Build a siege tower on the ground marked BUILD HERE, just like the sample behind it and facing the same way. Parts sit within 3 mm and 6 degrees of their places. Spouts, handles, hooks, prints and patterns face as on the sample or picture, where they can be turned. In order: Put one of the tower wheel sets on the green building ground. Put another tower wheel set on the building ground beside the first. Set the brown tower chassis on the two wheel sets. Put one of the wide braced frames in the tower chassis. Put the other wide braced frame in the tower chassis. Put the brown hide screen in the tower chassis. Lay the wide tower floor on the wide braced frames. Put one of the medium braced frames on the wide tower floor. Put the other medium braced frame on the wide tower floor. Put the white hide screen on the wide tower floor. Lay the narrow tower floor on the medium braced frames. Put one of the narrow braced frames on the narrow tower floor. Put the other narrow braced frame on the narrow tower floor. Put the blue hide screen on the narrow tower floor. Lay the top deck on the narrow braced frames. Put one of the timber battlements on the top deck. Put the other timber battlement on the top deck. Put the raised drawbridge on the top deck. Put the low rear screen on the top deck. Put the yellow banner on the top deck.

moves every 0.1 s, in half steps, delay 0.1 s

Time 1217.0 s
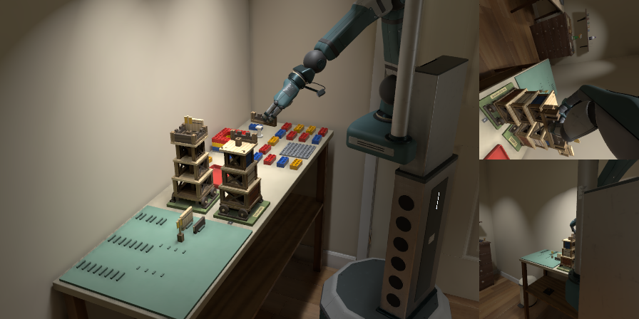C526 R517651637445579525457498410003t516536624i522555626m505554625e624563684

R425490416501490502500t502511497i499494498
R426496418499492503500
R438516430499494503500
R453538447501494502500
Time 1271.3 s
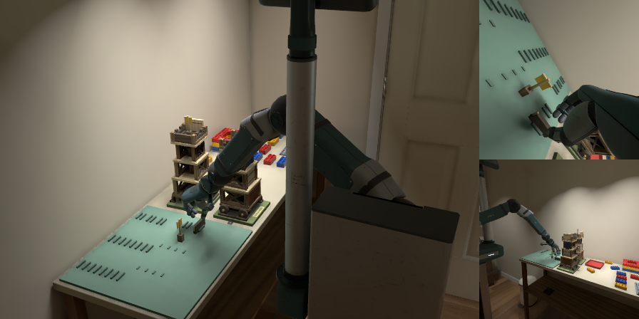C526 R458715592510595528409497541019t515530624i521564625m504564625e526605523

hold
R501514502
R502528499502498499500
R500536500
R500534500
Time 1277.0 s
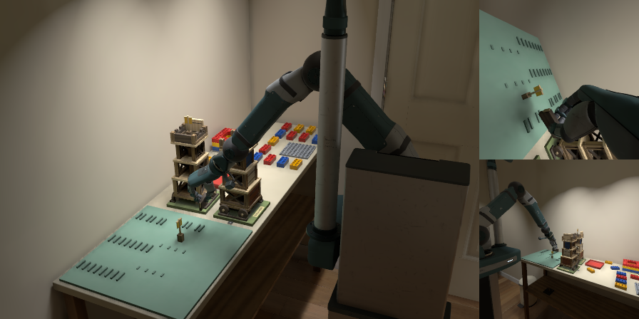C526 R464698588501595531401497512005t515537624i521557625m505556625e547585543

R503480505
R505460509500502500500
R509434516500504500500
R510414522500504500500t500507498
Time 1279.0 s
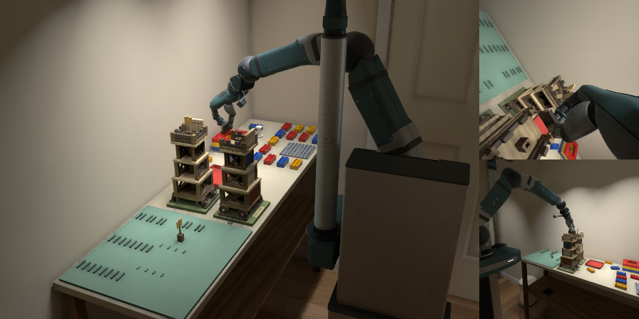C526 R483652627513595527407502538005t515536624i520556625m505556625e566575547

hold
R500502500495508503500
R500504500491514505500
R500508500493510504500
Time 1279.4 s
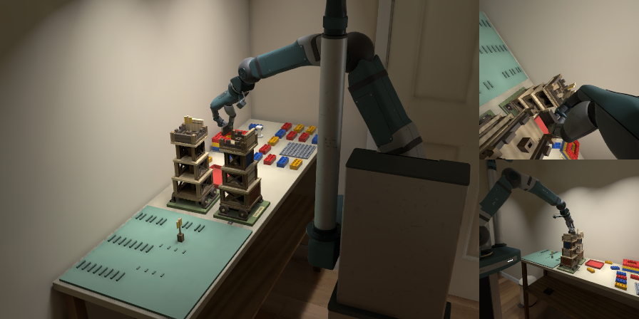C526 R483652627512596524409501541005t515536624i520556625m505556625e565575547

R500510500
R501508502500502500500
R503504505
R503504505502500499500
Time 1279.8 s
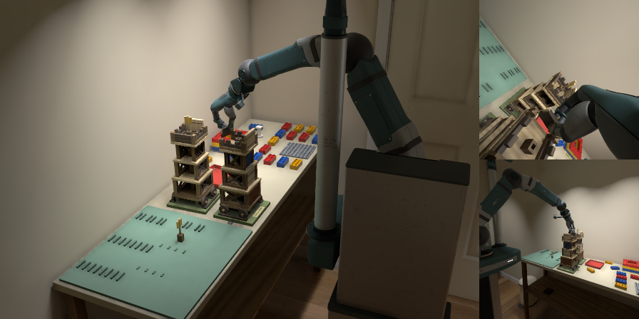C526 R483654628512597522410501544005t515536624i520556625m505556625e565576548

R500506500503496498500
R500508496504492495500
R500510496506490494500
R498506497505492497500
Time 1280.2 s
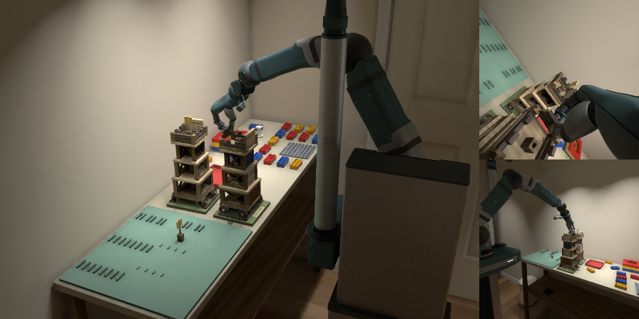C526 R483655628513596525408502540005t515536624i520556625m505556625e565576548

R499502498
R500498500500500500500
hold
hold
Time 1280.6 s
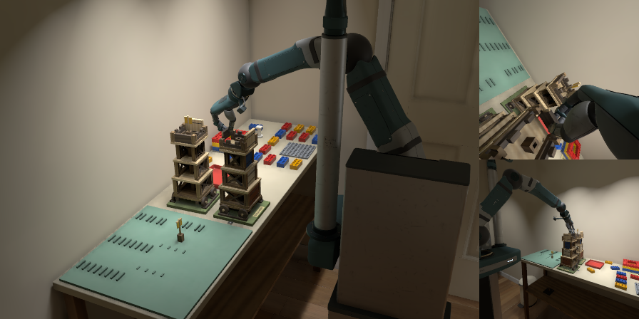C526 R483656627513596526408502538005t515536624i520556625m505556625e565576548

R500506500
R501512502
R501516502
R502514499
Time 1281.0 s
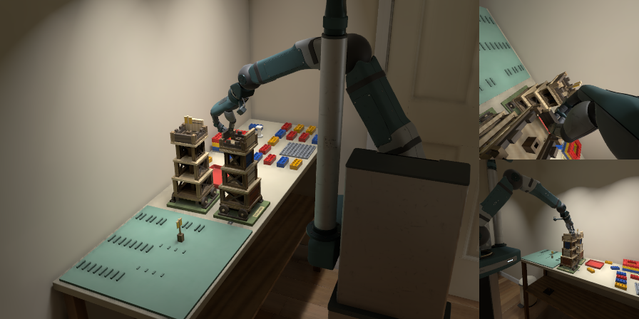C526 R483658628513596526408502538005t515536624i520556625m505555625e564576548

R502508499
hold
R500500500
hold
R500502500499500498500
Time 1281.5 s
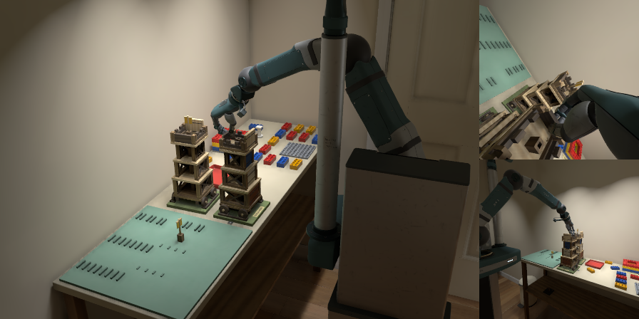C526 R483659628513596526408502538005t515536624i520556625m505555625e564577548

R499508498499498498500
R501514497502498499500
R501516497502498499500
R500512500
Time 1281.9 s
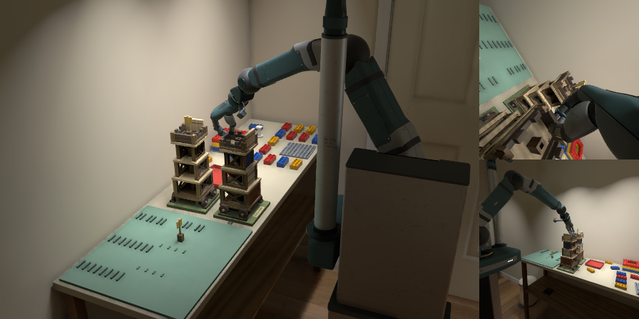C526 R483661627514595526407503537005t515536624i520556625m505555625e563577549

hold
hold
hold
Rt500506498i500496498m500498499
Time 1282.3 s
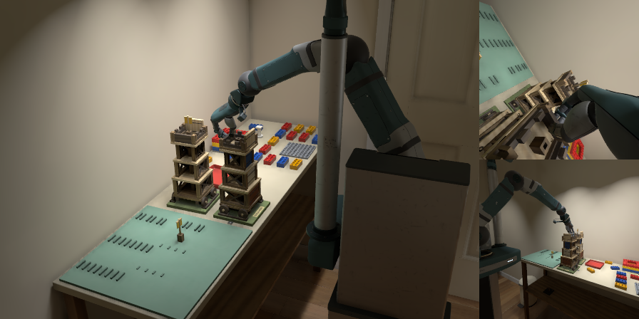C526 R483662627514595527407503537005t515536624i521556625m505556625e563577549

Rt500502500i500498500m500499500
Rt500499500i500501500m500501500
Rt500497500i500503500m500503500
Rt500496500i500505500m500505500
Rm500504500
Ri500503500m500504500
hold
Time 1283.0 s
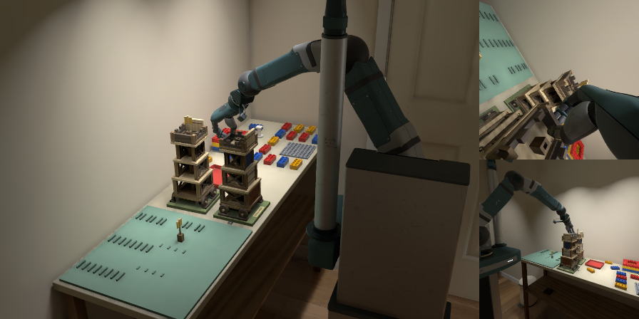C526 R483662627514595527407503537014t515532624i521561626m504560625e563578549

Rm500502500
hold
R502496499
R502476499
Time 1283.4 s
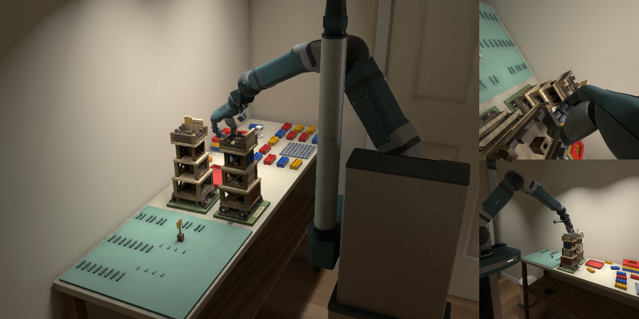C526 R483662627514595527407503537016t515531624i521562625m504563625e563578549

R499454498
R493434492498500501500
R486428480497500502500
R469462458494502506500
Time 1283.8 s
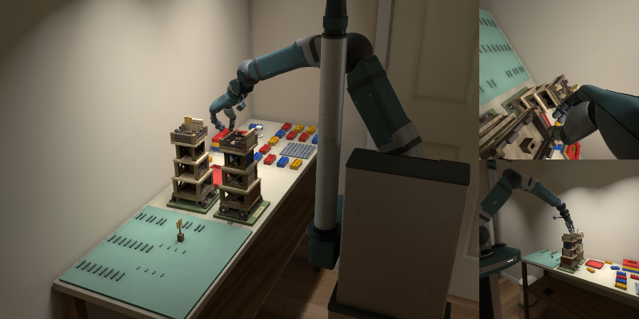C526 R482652626513596526407503537016t515531624i521562625m504563625e565576547

R454508437492502510500
R447546429489502509500
R447564429489502509500
R448572431489502509500
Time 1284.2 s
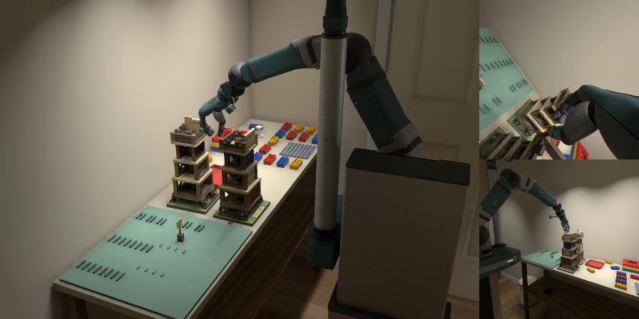C526 R473655613508598520408500538016t515531624i521562625m504563625e563575544

R448572431489502509500
R447572429489502509500
R447572429488502507500
R449570428488502507500
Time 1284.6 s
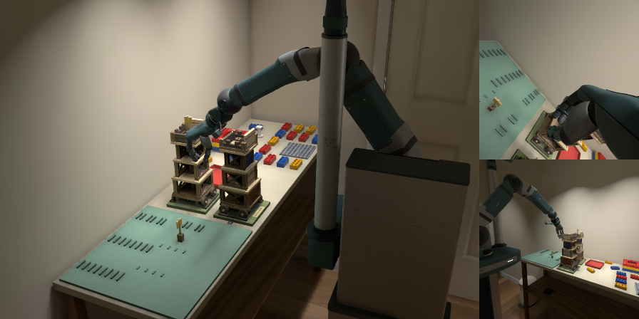C526 R462670599503599512408498540016t515531624i521562625m504563625e556578543

R447570429488502507500
R447570429488502507500
R449572433490502506500
R459574443491502505500
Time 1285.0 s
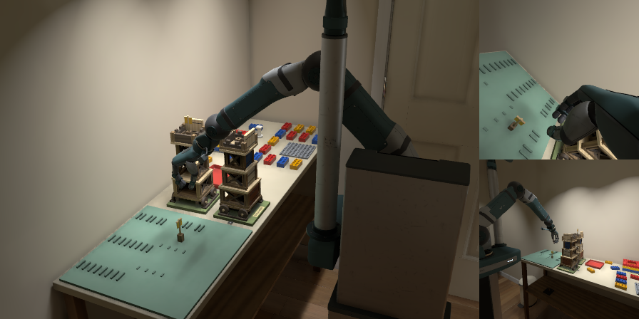C526 R451686584499600503409498542016t515531624i521562625m504563625e547584541

R470572457493502504500
R483562475
R494548490
R500526496
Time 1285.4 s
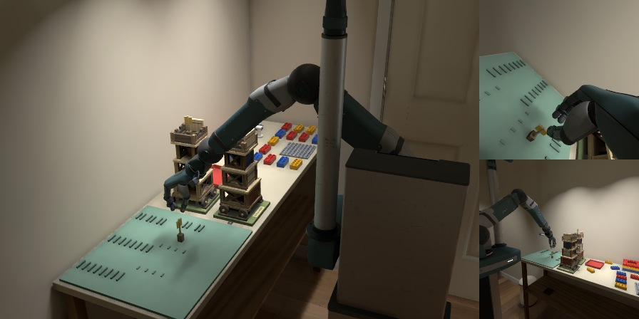C526 R445700577497600499409498542016t515531624i521562625m504563625e538592541

hold
hold
R500500500500500500500
hold
R500502500497504502500
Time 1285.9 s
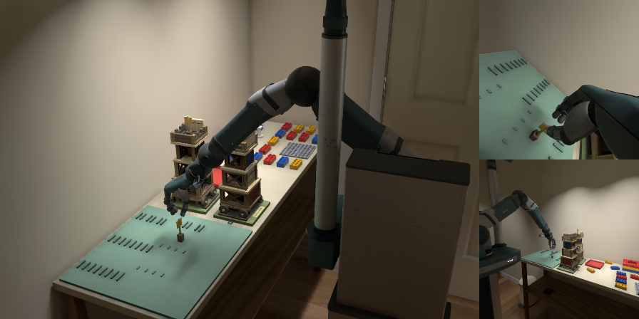C526 R445702576497600499409497542016t515531624i521562625m504563625e537594542

R500506500495508503500
R503512501495508503500
R503518501495508503500
R500526500
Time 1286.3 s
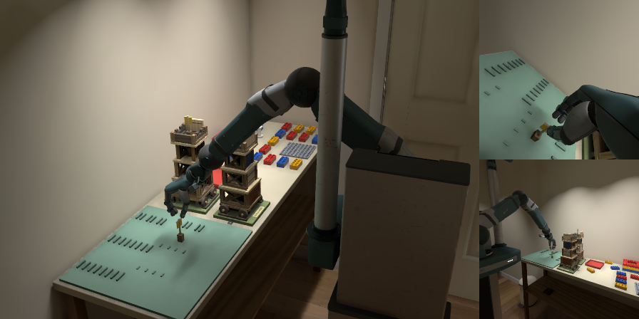C526 R445703576495600496411497546016t515531624i521562625m504563625e537594542

R500536500498502501500
R500538500
R500532500
R502518499
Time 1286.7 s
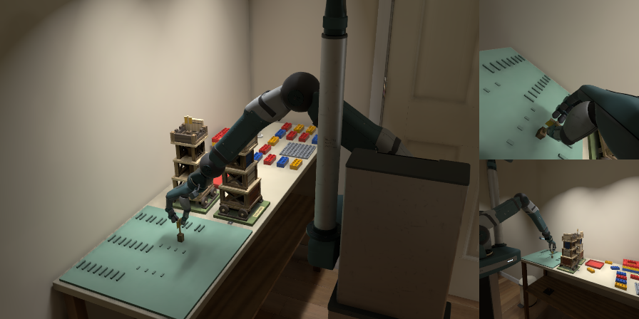C526 R445710576494600495413497548016t515531624i521562625m504563625e534598543

hold
hold
hold
Rt500505500i500495500m500495500
hold
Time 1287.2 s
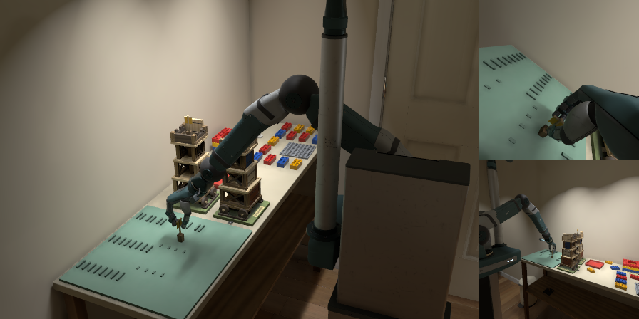C526 R445713576494600495413497548016t515531624i521562625m504563625e533599543

Rt500505500i500495500m500495500
Rt500504500i500495500m500494500
Rt500504500i500495500m500495500
Rt500504500i500494500m500494500
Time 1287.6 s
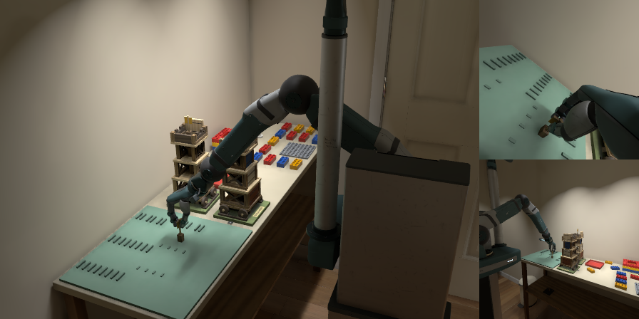C526 R445713576494600495413497548003t515537624i521556626m504555626e533599543

Rt500501500i500497500m500499500
Rt500504498i500497498m500499498
Rt501509497i500496498m500498498
Rt501511496i500496498m500497498
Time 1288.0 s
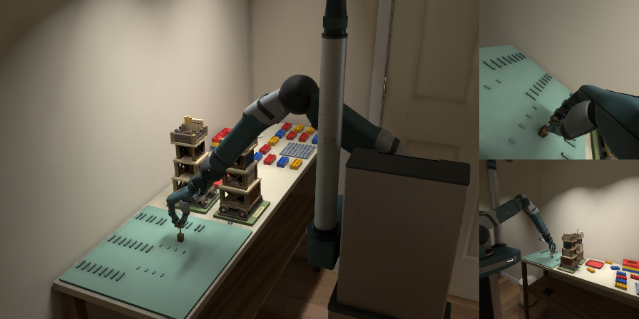C526 R445713576494600495413497548000t515538624i521552625m504554625e533599543

R500494500i500495498m500496498
R500482500
R500470500t500508497
R500464500
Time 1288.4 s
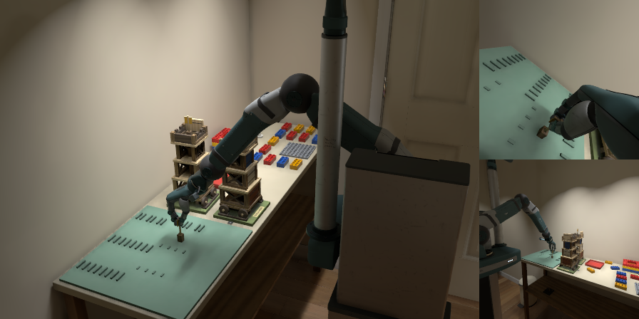C526 R445710576494600495413497548000t516540624i521552625m504554625e534599543

R502458503
R506448510500502500500
R510438517500504500500
R511430523500504500500
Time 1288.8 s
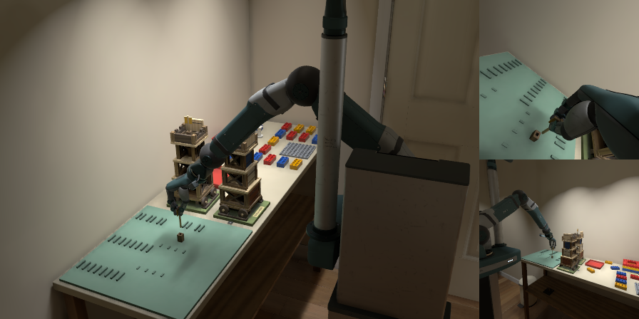C526 R446700578494600495413497549000t516540624i521552625m504554625e537594542

R510434524499504498500
R508450518499504498500
R506472510
R503488505
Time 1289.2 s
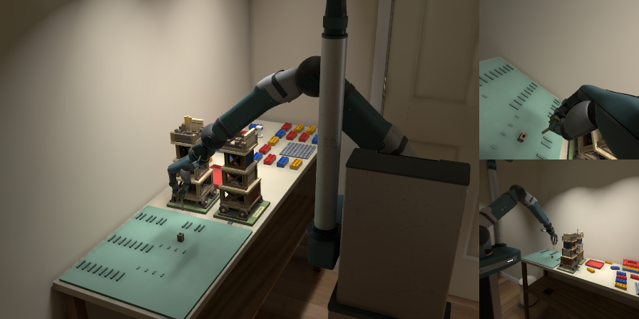C526 R448688582494600495414498552000t516540624i521552625m504554625e543588542

hold
hold
hold
B503500503
B513500510
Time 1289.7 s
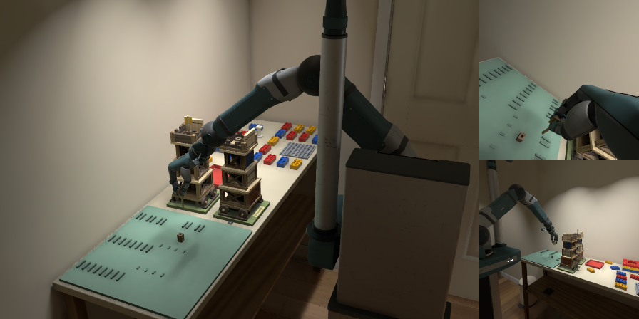C526 R448688582494600495415498552000t516540624i521552625m504554625e544587542

B527501522
R502500503 B541501534
B552502542
R500500500 B559503547
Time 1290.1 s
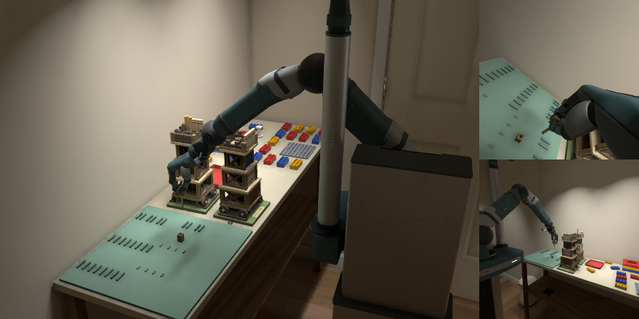C526 R447688583494600495412498547000t516540624i521552625m504554625e545587548

B562503551
B561503548
B556502543
B548502537
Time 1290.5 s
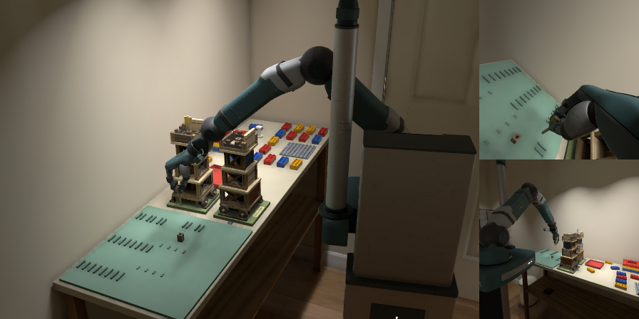C526 R446688586495600494406498534000t516540624i521552625m504554625e548587565

B536501529
B523501519
R500498500
hold
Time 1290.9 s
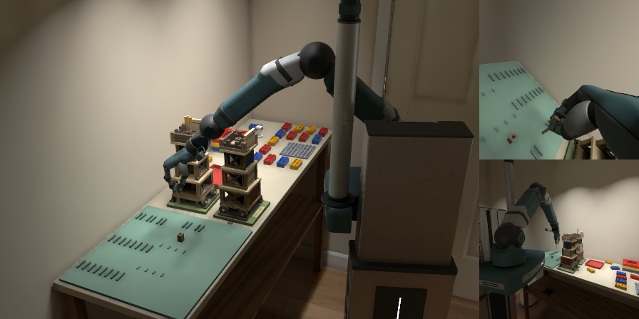C526 R444688588496600493403498525000t516540624i521552625m504554625e548587576

hold
hold
hold
hold
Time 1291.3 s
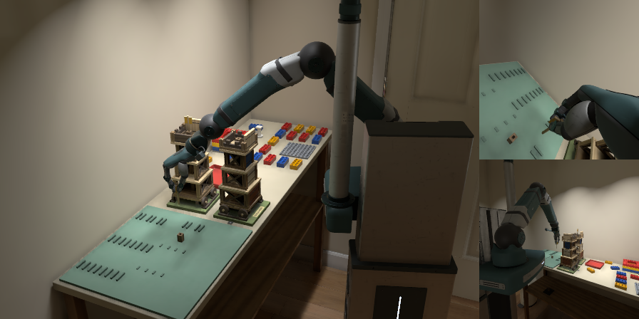C526 R444688588496600493403498525000t516540624i521552625m504554625e548587576

hold
R507478505
R516454511500502500500
R526426517500504500500
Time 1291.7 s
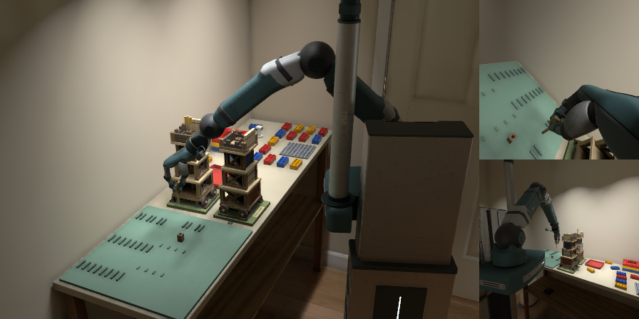C526 R445686588496600494403498525000t516540624i521552625m504554625e549586576

R531408521500504500500
R532396523500504500500
R536394525500504500500
R541398530502506499500
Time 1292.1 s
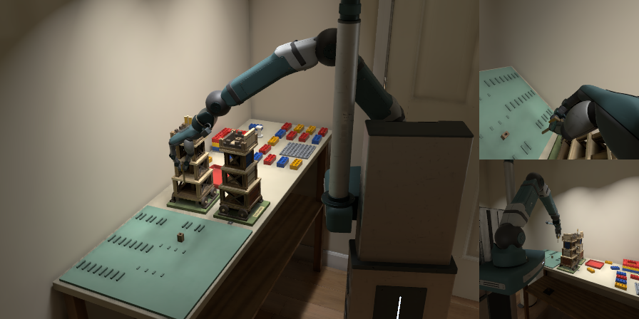C526 R450668593495600494404497528000t516540624i521552625m504554625e559578576

R545402534502506499500
R556414541500508500500
R570430549500512500500
R583450558502514499500
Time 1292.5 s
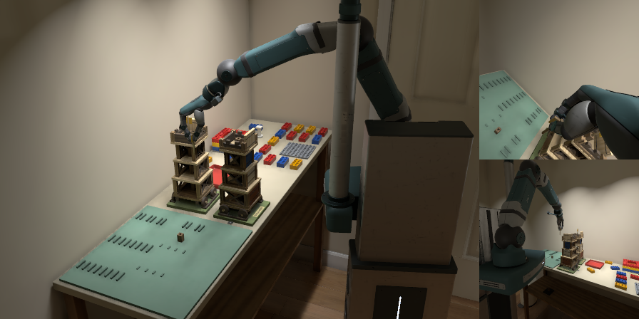C526 R460647600494600495406496533000t516540624i521552625m504554625e573570575

R587464565503514501500
R591478568502516499500
R591486568502518499500
R585500562502518499500
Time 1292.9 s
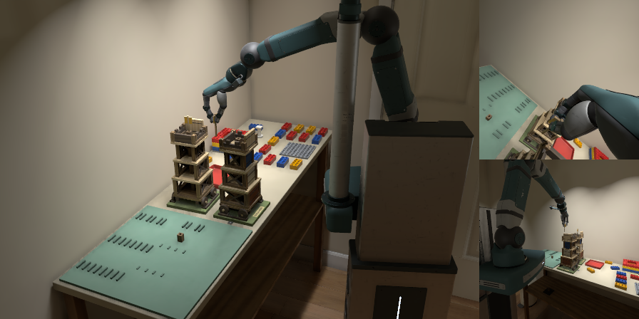C526 R478639612493600497410495543000t516540624i521552625m504554625e588565574

R571516554502514499500
R544532535502508499500
R517540518
R504528507
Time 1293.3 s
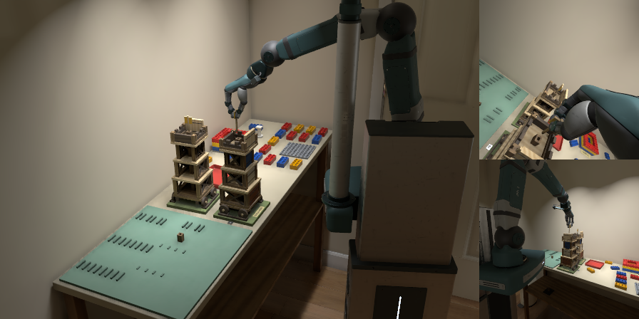C526 R492642622493600498415495552000t516540624i521552625m504554625e596563572

hold
R503502501500500500500
hold
hold
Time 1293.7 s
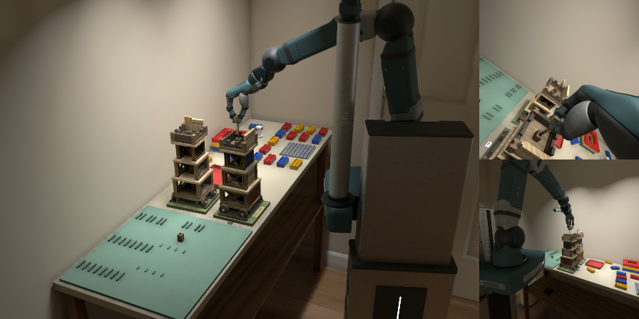C526 R492645623493600499415495552000t516540624i521552625m504554625e595563573

R500502500
R502506499498502501500
R502508499
R500508500
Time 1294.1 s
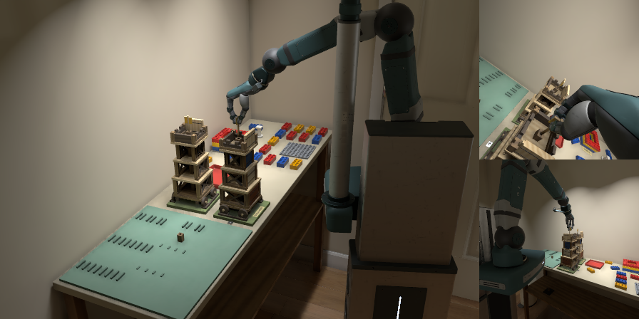C526 R493646623493600498415495553000t516540624i521552625m504554625e595563573

R500510500
R500512500
R500514500
R500514500
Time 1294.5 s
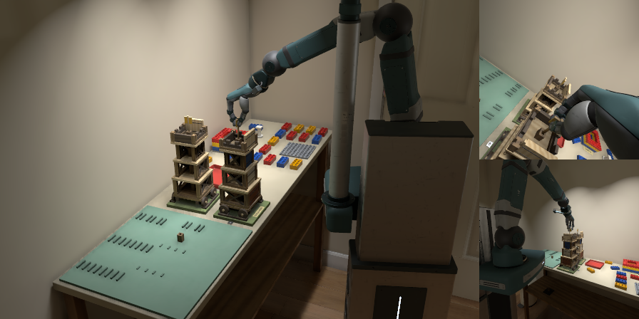C526 R492648623493600498415495553000t516540624i521552625m504554625e595563573

R500514500
R500516500
R500518500
R500516500
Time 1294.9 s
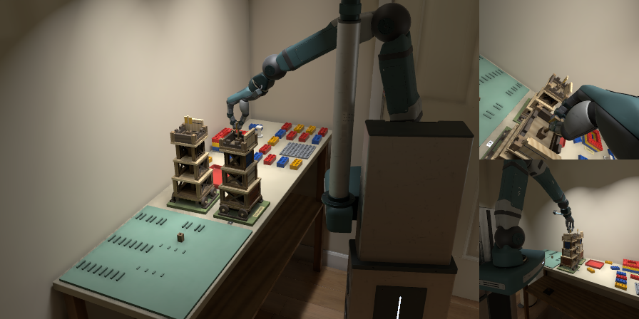C526 R492651623493600498415495553000t516540624i521552625m504554625e593564574

R500512500
R502506499
hold
hold
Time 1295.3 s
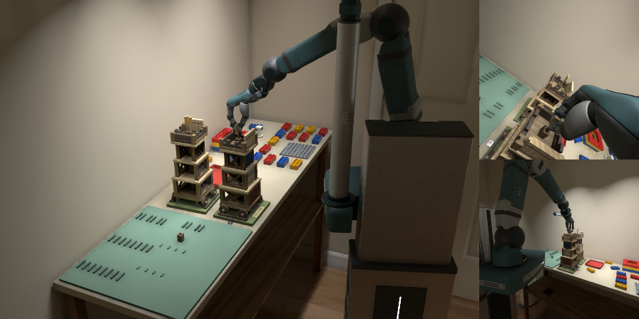C526 R492653623493600498415495553000t516540624i521552625m504554625e593564574

Rt499506498m500497499
Rt500502500i500499500m500499500
Rt500499500i500501500m500501500
Rt500497500i500503500m500503500
Rt500495500i500505500m500505500
Rt500482500i500518500m500517500
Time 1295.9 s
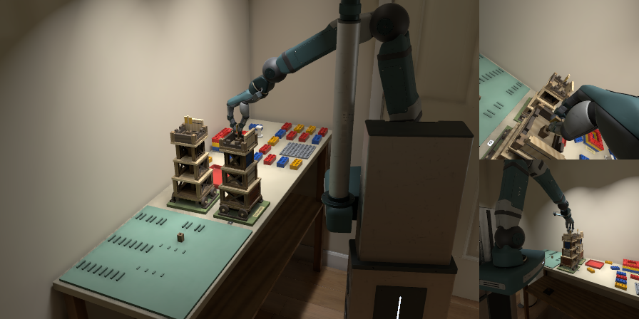C526 R492653623493600498415495553001t516538624i521554625m504555625e593564574

Rt500472500i500529500m500522500
Rt500471500i500527501m500525501
Ri500521500m500518501
Rt500488500m500513500
